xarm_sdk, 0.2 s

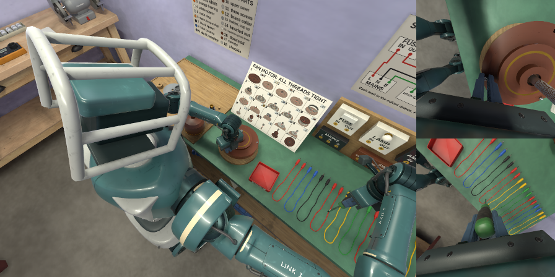R 401 -508 272, 0 0 -100, 89 -46 0, 29. L 365 -43 92, 0 0 -100, 94 -34 0, 8. Base. Camera -10 -288 928, 36 37 -85, 67 -74 -3
right.set_servo_cartesian([401.0, -508.0, 271.8, -179.8, 0.0, 62.9])
right.set_gripper_position(223)
left.set_servo_cartesian([364.9, -42.8, 92.3, -179.8, 0.2, 69.8])
left.set_gripper_position(61)
base.move(0.0, 0.0, 0.0)

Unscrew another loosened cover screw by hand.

right.set_servo_cartesian([400.9, -508.0, 272.2, -179.8, 0.0, 62.9])
right.set_gripper_position(3)
left.set_servo_cartesian([364.9, -42.8, 92.3, -179.8, 0.2, 42.4])
left.set_gripper_position(177)
